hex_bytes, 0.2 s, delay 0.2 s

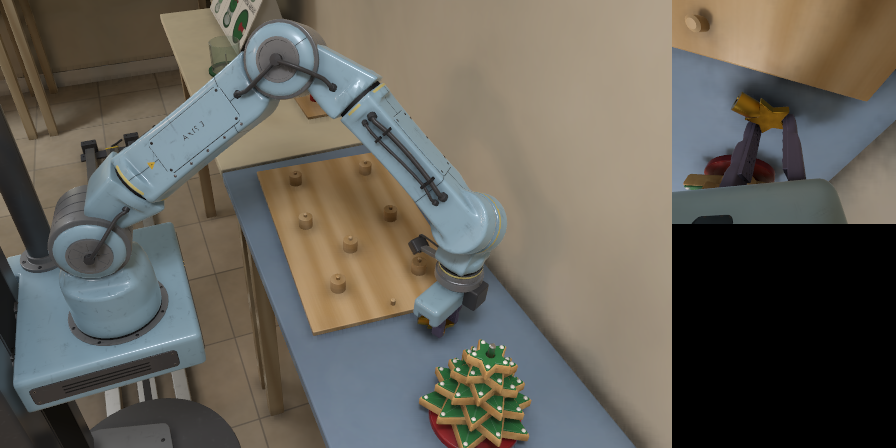R 178 697 616, 0 100 0, 70 0 71, 26. Camera 719, 0 64 77, 100 0 0

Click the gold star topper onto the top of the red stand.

7FA7FD80980080080070F
